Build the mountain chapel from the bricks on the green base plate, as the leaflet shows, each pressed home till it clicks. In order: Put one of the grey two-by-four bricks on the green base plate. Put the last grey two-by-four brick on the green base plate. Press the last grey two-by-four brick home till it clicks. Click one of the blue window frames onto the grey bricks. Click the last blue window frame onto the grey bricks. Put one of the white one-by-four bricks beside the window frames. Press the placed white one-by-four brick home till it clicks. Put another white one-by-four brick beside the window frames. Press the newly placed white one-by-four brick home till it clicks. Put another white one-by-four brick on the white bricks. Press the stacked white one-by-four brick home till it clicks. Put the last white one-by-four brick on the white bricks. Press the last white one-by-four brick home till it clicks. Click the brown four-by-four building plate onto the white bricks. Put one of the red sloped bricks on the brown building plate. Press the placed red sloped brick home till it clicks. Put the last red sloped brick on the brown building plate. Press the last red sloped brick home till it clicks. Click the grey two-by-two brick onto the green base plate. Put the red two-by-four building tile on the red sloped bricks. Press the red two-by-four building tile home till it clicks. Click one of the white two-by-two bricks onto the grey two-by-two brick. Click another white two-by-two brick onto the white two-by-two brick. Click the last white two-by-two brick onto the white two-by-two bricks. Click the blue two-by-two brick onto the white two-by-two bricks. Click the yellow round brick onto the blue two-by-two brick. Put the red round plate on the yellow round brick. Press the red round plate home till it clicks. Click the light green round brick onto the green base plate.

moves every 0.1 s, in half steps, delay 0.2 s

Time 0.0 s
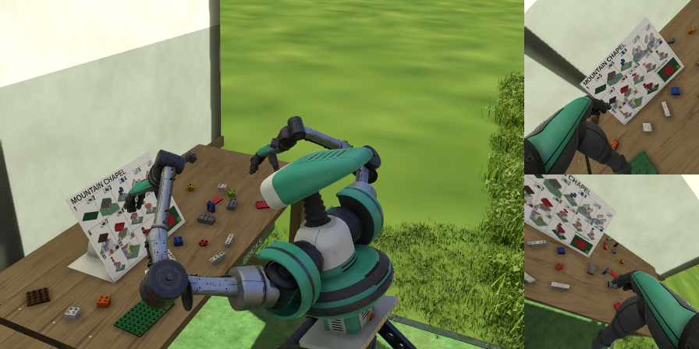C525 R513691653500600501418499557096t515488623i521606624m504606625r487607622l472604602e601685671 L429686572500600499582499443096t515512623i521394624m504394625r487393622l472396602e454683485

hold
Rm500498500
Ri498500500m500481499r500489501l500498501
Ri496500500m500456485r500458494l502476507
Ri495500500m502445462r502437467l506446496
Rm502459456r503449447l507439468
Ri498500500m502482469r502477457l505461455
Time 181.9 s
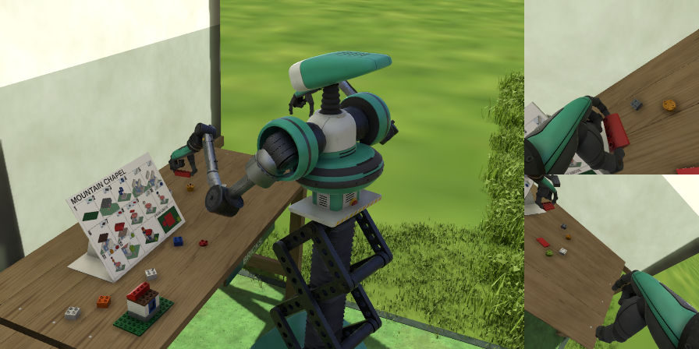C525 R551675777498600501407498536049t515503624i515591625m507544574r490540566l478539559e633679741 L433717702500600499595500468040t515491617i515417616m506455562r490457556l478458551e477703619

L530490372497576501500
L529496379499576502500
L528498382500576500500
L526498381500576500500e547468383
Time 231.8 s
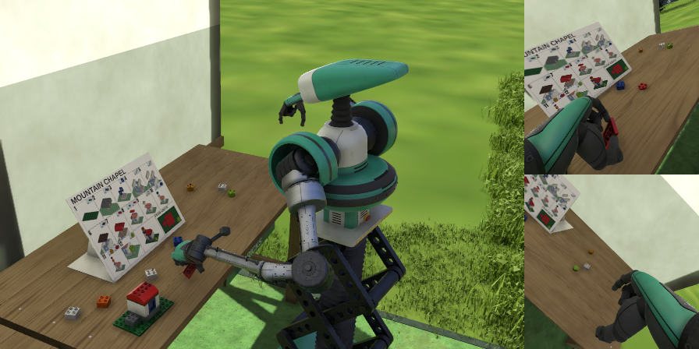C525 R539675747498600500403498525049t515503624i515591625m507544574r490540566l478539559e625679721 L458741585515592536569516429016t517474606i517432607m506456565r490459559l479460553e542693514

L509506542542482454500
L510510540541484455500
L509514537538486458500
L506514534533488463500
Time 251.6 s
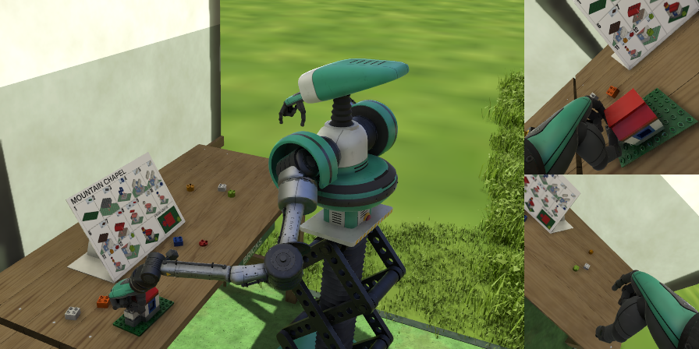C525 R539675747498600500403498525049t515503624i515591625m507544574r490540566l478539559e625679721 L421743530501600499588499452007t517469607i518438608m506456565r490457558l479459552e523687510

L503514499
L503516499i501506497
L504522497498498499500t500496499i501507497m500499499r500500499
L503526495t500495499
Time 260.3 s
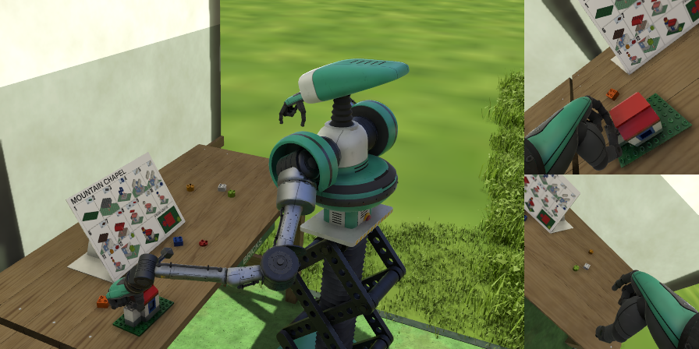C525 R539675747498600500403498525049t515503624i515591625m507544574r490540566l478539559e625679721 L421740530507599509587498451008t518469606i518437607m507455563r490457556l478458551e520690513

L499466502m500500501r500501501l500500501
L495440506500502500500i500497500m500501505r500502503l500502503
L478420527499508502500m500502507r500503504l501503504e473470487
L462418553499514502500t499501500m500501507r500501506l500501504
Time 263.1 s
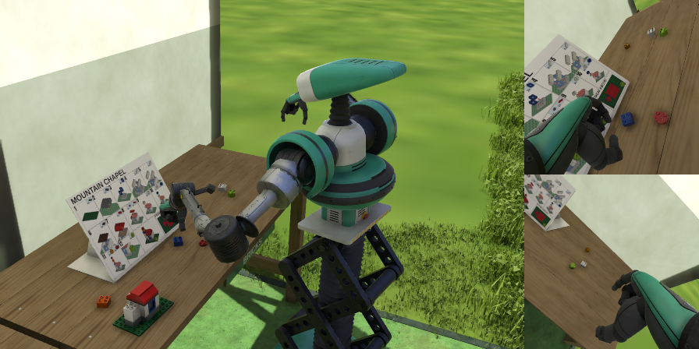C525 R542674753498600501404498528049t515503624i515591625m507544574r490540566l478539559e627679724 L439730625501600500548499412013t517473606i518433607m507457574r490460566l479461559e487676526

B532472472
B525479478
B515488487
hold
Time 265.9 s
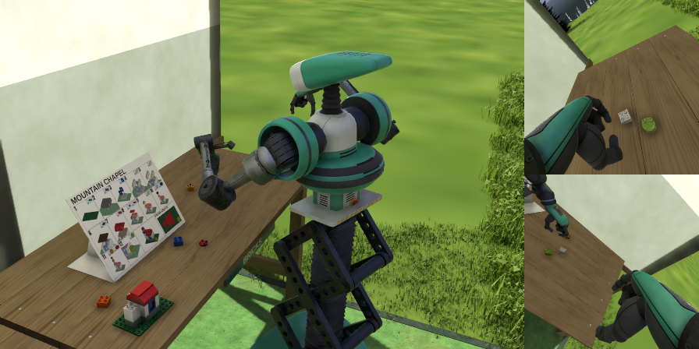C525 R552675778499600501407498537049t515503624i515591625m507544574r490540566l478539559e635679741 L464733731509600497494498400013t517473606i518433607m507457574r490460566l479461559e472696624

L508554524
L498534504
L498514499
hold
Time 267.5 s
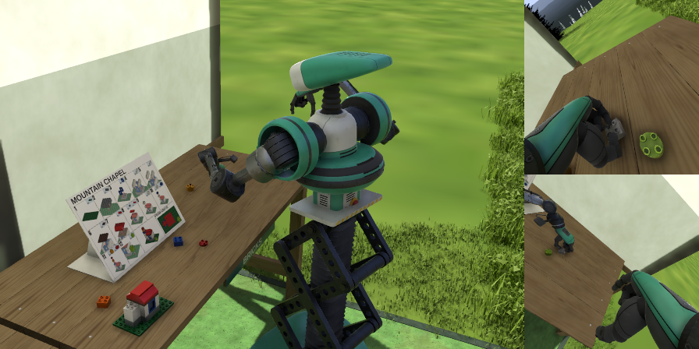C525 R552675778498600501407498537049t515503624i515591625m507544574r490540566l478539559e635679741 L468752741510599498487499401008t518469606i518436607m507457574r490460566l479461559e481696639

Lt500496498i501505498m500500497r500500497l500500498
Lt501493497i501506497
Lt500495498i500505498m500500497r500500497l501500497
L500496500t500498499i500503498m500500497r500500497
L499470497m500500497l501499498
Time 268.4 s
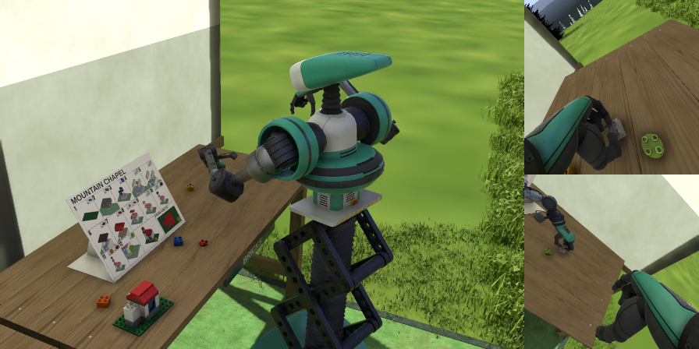C525 R552675778498600501407498537049t515503624i515591625m507544574r490540566l478539559e635679741 L468746741510599498487499401007t517469606i518437607m507457568r491460561l479460555e479696637

L484392423t501494497i502508496r499499498l500499498
L480408404t501493497m500499498r499499498
L475422390l500499499
L473436381i501508496m500499499r500499499l500499499
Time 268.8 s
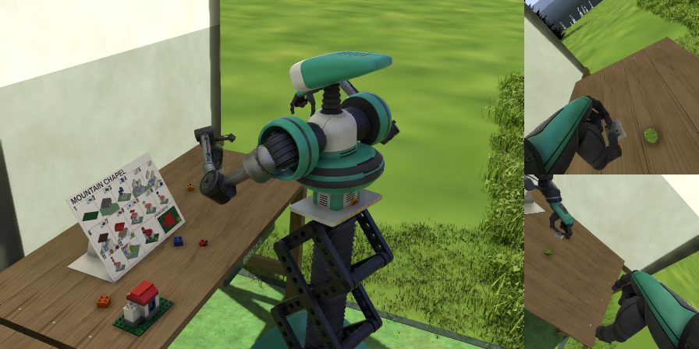C525 R552675778498600501407498537049t515503624i515591625m507544574r490540566l478539559e635679741 L465723731510599498488499401007t518469606i518438608m507457564r490460558l479460553e472693628

L473446376m500499499
L473456372
L472464369r500498499
L471470366
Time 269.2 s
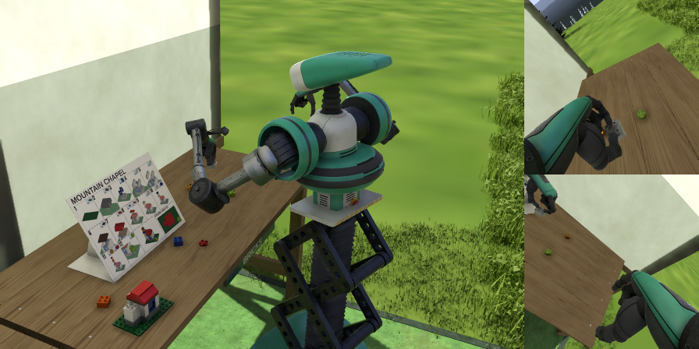C525 R552675778498600501407498537049t515503624i515591625m507544574r490540566l478539559e635679741 L460709708510599498488500401008t518469607i518438608m507455563r490459557l478459551e466692609

L471476366
L470480364
L470486364
L472488365
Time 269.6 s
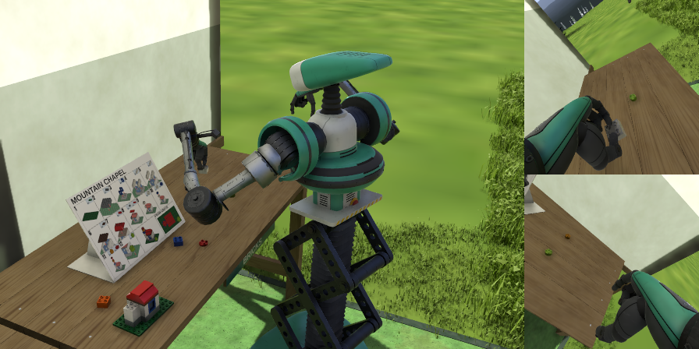C525 R552675778498600501407498537049t515503624i515591625m507544574r490540566l478539559e635680741 L454702681510599498488500401008t518469607i518438608m507455563r490457556l478458551e466687585

L471490366498498499500e558488412
L471494366498490499500e571526439
L470498364498480499500
L468500363498472499500
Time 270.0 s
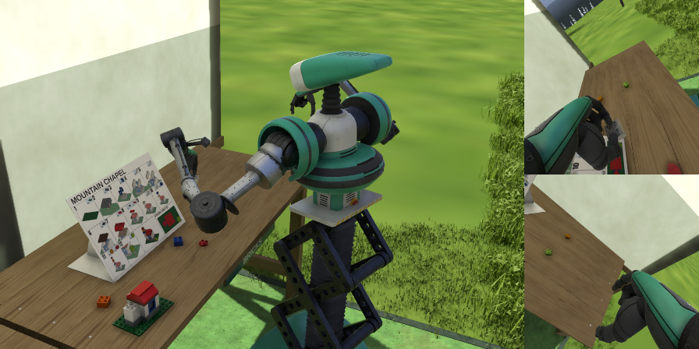C525 R552675778498600501407498537049t515503624i515591625m507544574r490540566l478539559e635679741 L448699654510599499489500401008t518469607i518438608m507455563r490457556l478458551e474681562

L469500361498468499500
L471502362496466498500
L471502362496464498500
L471502362498462499500e558500472
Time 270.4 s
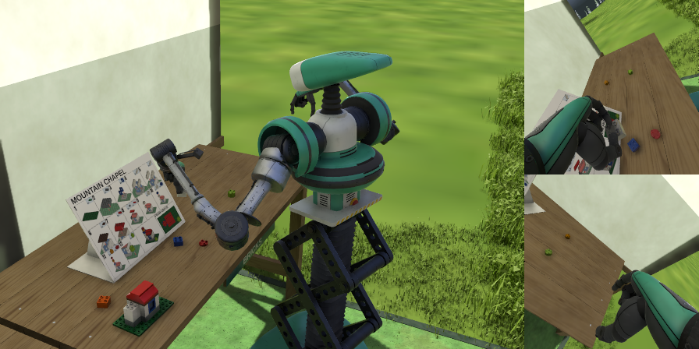C525 R552675778498600501407498537049t515503624i515591625m507544574r490540566l478539559e635680741 L442699627511599502506501400008t518469607i518438608m507455562r490457556l478458551e491691555

L469502361498462499500e553490468
L469504361498460499500e543490474
L469506361498458499500
L471510362498458499500
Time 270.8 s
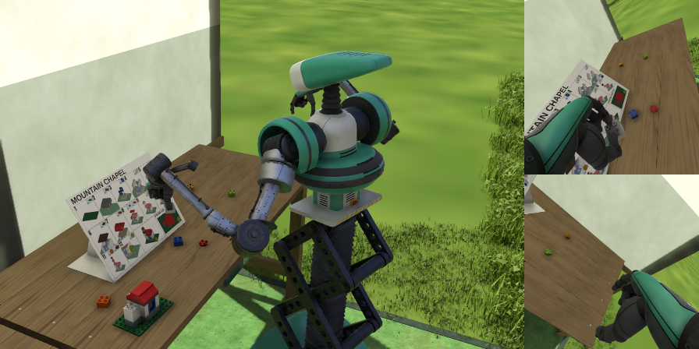C525 R552675778498600501407498537049t515503624i515591625m507544574r490540566l478539559e635679741 L436699603511599504529500404008t518469607i518438608m507455562r490457556l478458551e503693551

L470514364498458499500
L472522365498460499500
L472528365497460501500
L474540365497462501500
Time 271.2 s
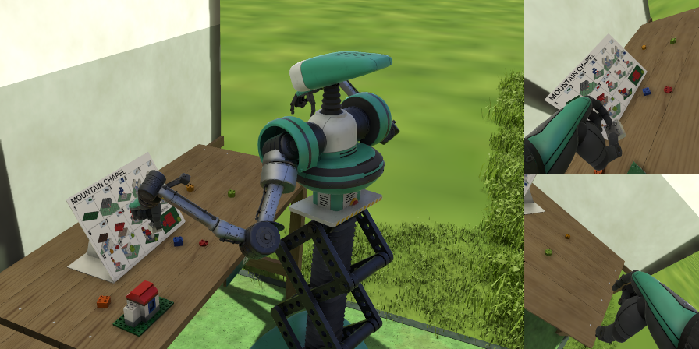C525 R552675778498600501407498537049t515503624i515591625m507544574r490540566l478539559e634680741 L429701572510599507558500418008t518469607i518438608m507455562r490457556l478458551e508693549

L474550370498462499500
L475568381498466499500
L479584397497468501500
L485594424497474501500t499493496
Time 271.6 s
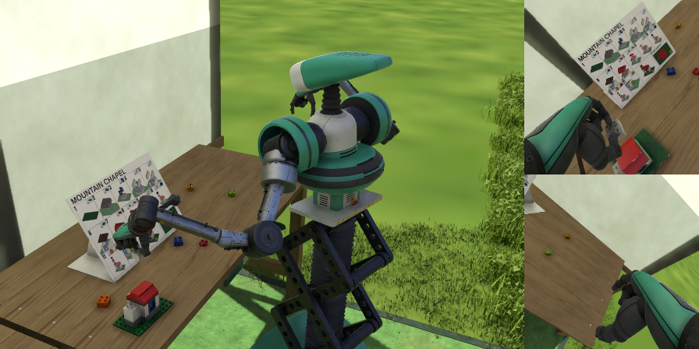C525 R552675778498600501407498537049t515503624i515591625m507544574r490540566l478539559e635680741 L425707549508599508575499434008t518469607i518438608m507455562r490457556l478458551e509691547

L492594452497480501500
L497578479497488501500
L500556491
L501528498
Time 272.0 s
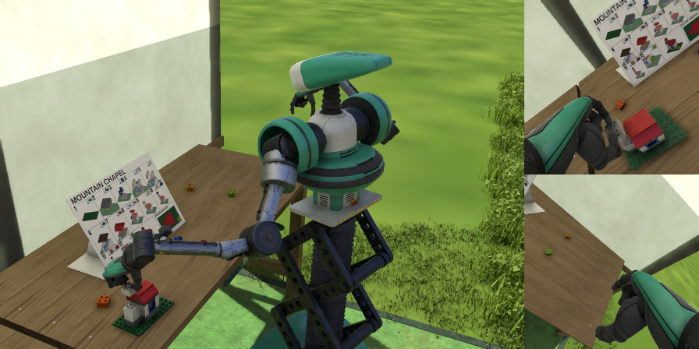C525 R552675778498600501407498537049t515503624i515591625m507544574r490540566l478539559e635680741 L420725530507599510587499451008t517469607i518438608m507455563r490457556l478458551e509693549

L501510498
hold
hold
L502500505504500500500
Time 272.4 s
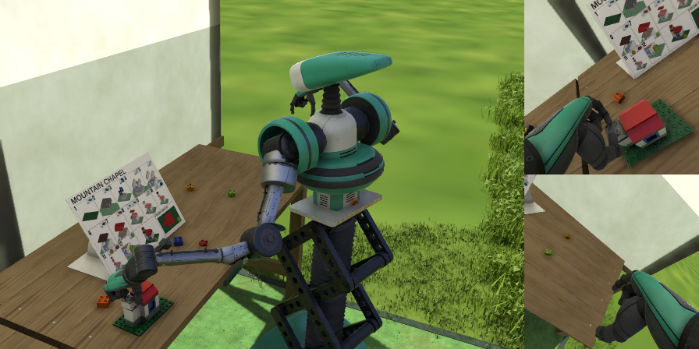C525 R552675778498600501407498537049t515503624i515591625m507544574r490540566l478539559e634680741 L420733529506599509588499453008t517469606i518438608m507455562r490457556l478458551e509695550

L505500509507502499500
L504502506
L501504503
L500506500
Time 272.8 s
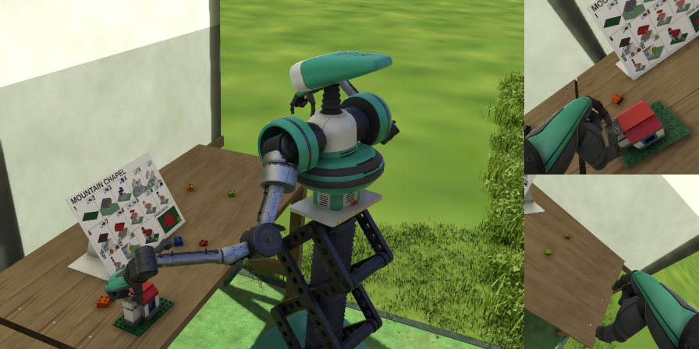C525 R552675778498600501407498537049t515503624i515591625m507544574r490540566l478539559e635680741 L421733530506599511588500453008t517469606i518438608m507455562r490457556l478458551e509695550

L502508501t500494497
L502512501t499497498i501505497
L501514498i501504498m500500501
L501520498i501505498r500500501
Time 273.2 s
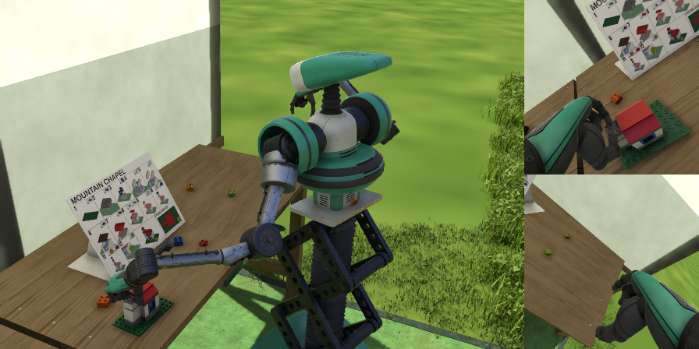C525 R552675778498600501407498537049t515503624i515591625m507544574r490540566l478539559e635680741 L421734530506599512588500453008t517469606i518438608m507455562r490457556l478458551e509695550

L501524498501500498500t499496499i501506498
L504526497i501507497r499500500
L504526497t499495498i501508497
L504528497t501494498m500500499
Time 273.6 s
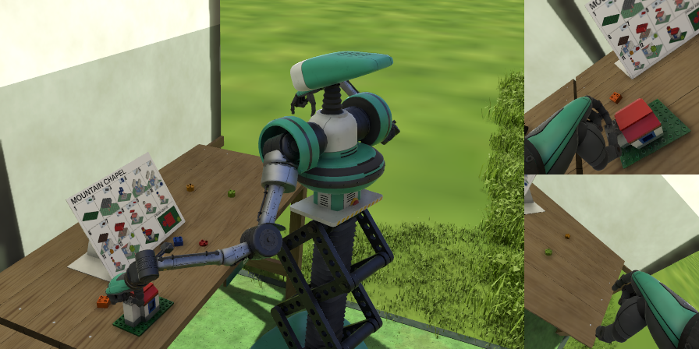C525 R553675778498600501407498537049t515503624i515591625m507544574r490540566l478539559e635680741 L421735530506599512588500453008t517469606i518437607m507455563r490457557l478458551e509695551

Lt501493498i502509497
hold
hold
L502518501
L502508501t500495499i501507498
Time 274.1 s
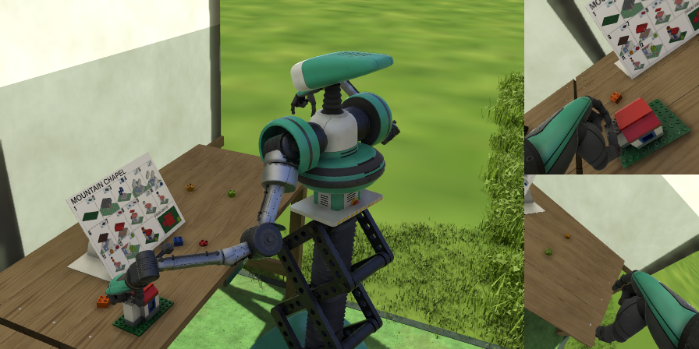C525 R553675778498600501407498537049t515503624i515591625m507544574r490540566l478539559e635680741 L421736530506599512588501452008t518469605i518436607m507455563r489457556l478459551e509695551

L499502502t500498499i500503499e506496496
L499496502t500501500i500499500
L499494502t500502500i500498500
L499490502i500497500
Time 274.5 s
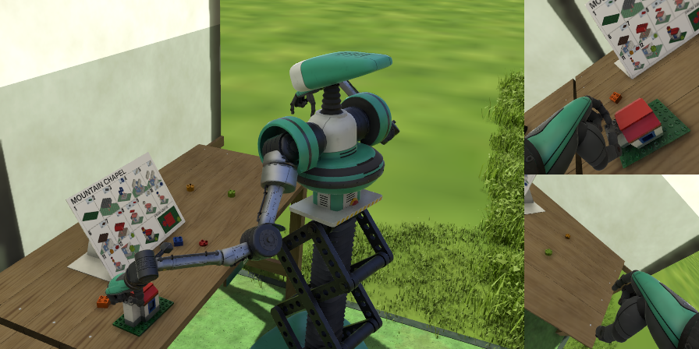C525 R552675778498600501407498537049t515503624i515591625m507544574r490540566l478539559e634680741 L421735530507599512588500453008t518469605i518437607m507455562r489457556l478459551e509695550

L500470504t500502500i500498500m500500501
L498448514500502500500t500502500m500501505r500502504l500501504
L490442548499508502500i499499500m500501506r500501504l500501503
L481450586497514501500t499501501m500500506r501503504l501502506
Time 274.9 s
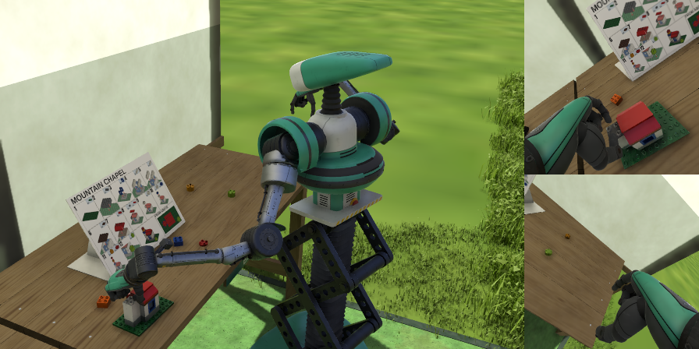C525 R552675778498600501407498537049t515503624i515591625m507544574r490540566l478539559e635679741 L421731531507599512588500453012t518471605i518434607m507455563r489457556l478459551e509694550

L474466614497520501500m500500506r500501505l501501504
L471480626497522501500m500501505r500501505l500500503
L474492629499524502500t500501500m500501504r500499503l500500502
L478496629498526504500r500500502
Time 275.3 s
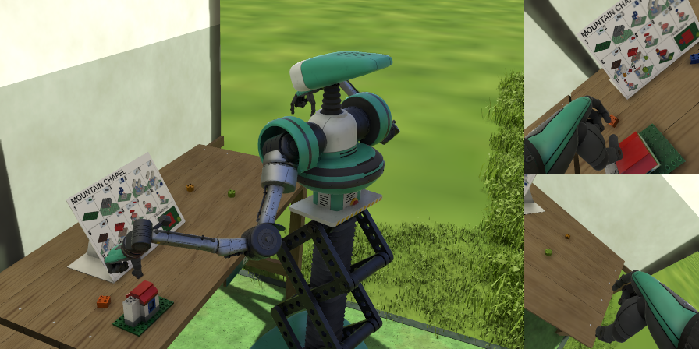C525 R553675778498600501407498537049t515503624i515591625m507544574r490540566l478539559e635679741 L418723545507599510584500445013t517472606i517433607m507456570r490460562l479461557e509695550

L488498632498528504500
L499500632496530503500r500500501l501500501
L512500632496530503500
L524500631498530504500
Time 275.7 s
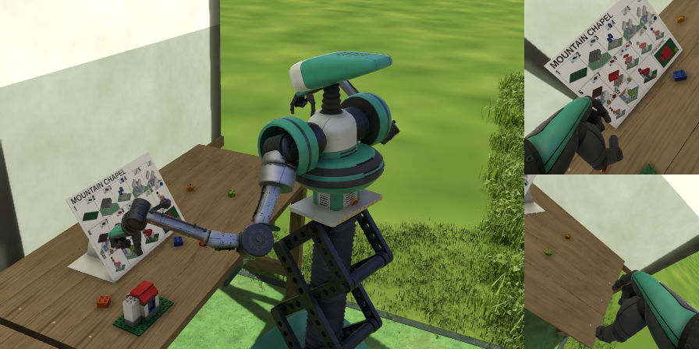C525 R552675778499600501407498537049t515503624i515591625m507544574r490540566l478539559e635679741 L413722575507600506570499429013t517473606i517433607m507457574r490460566l478461559e505697554

L536500628498530504500
L547502624498530504500e499506506
L557504621498528504500
L562512616500528504500
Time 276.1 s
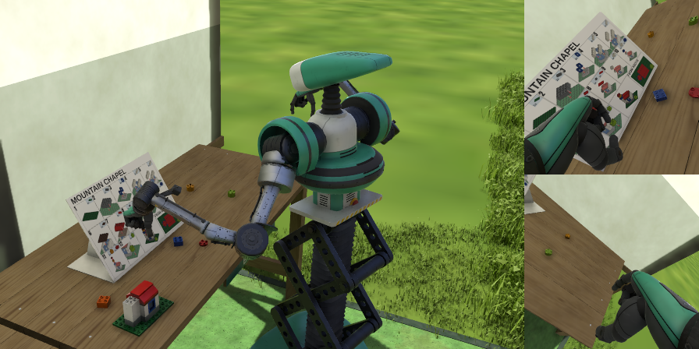C525 R552675778499600501407498537049t515503624i515591625m507544574r490540566l478539559e635679741 L419722602505600502554498416013t517473606i517433607m507457574r490460566l479461560e502699556

L561530609500526504500
L556550600501524503500
L543572576499520502500
L528584549501516503500
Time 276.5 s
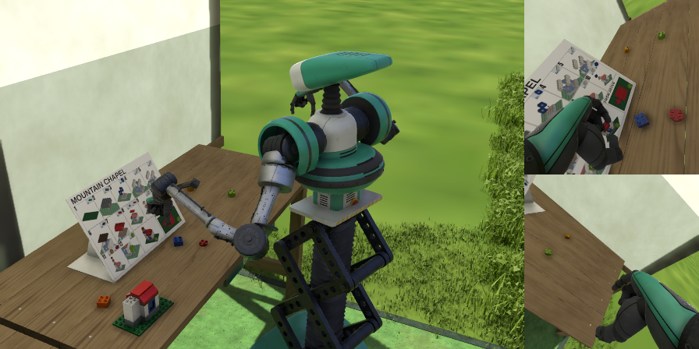C525 R552675778498600501407498537049t515503624i515591625m507544574r490540566l478539559e635679741 L431726625502600499536498407013t517473606i517433607m507457574r490460566l479461560e503700558

L514578522502510501500
L505560507
L502532501
L500512500
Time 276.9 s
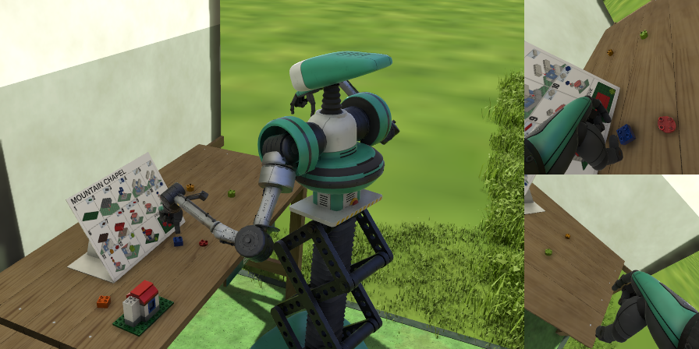C525 R552675778498600501407498537049t515503624i515591625m507544574r490540566l478539559e635679741 L436741634502600499527499404013t517473606i517433607m507457574r490460566l479461560e505703560

hold
hold
L500508500499500502500
L500518500
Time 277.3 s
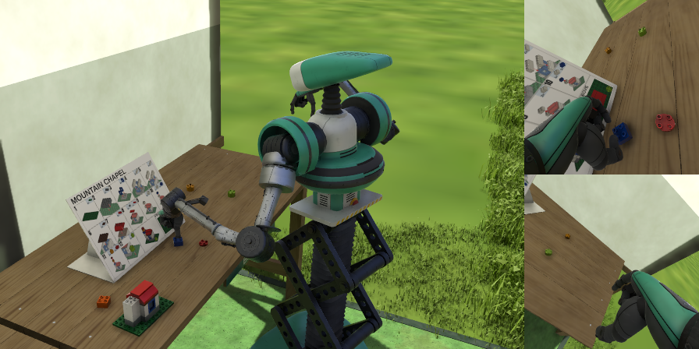C525 R552675778498600501407498537049t515503624i515591625m507544574r490540566l478539559e635679741 L436744634502600500527499404013t517473606i517433607m507457574r490460566l479461560e506704561

L501526498
L499528497
L500524500
L500516500t500498500i500502500
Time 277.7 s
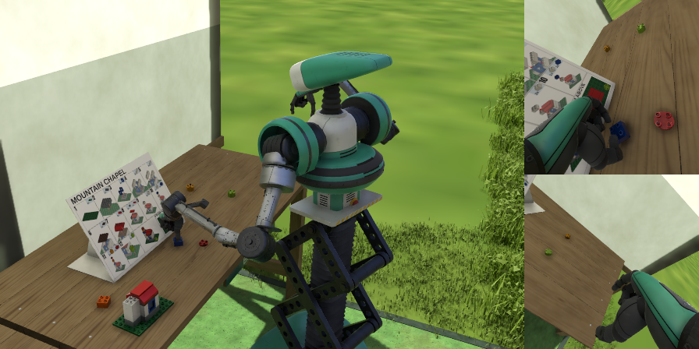C525 R552675778498600501407498537049t515503624i515591625m507544574r490540566l478539559e635679741 L437748634501600499527499404013t517473606i517433607m507457574r490460566l479461560e506704561

L500508500t500495500i500504500
L500504500
L500502500i500504500
Li500504500
